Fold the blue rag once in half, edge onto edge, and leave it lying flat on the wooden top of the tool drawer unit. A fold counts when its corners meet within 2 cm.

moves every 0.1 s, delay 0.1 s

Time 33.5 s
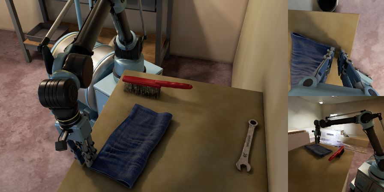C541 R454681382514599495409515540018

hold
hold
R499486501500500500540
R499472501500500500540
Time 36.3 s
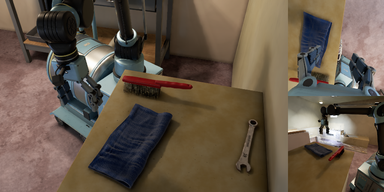C541 R451647410510599496409511540100

done
